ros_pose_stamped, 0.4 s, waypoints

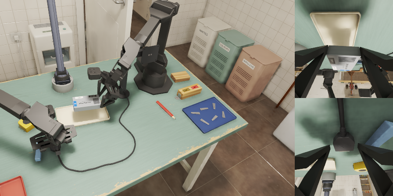R 356 -73 23, -44 -7 -90, 16 -99 0, 57. L 237 131 97, -2 -46 -89, 100 -4 0, 64. Camera 950 -35 799, -65 36 -67, 36 92 14
right_pose: {position: {x: 0.3560, y: -0.0728, z: 0.0226}, orientation: {x: 0.971, y: 0.079, z: -0.226, w: 0.017}}
right_gripper: {position: 0.0570}
left_pose: {position: {x: 0.2367, y: 0.1308, z: 0.0972}, orientation: {x: 0.701, y: 0.673, z: -0.171, w: 0.163}}
left_gripper: {position: 0.0645}

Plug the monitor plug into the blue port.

right_pose: {position: {x: 0.3550, y: -0.0743, z: 0.0159}, orientation: {x: 0.970, y: 0.078, z: -0.229, w: 0.018}}
right_gripper: {position: 0.0546}
left_pose: {position: {x: 0.2367, y: 0.1308, z: 0.0972}, orientation: {x: 0.701, y: 0.672, z: -0.171, w: 0.163}}
left_gripper: {position: 0.0585}
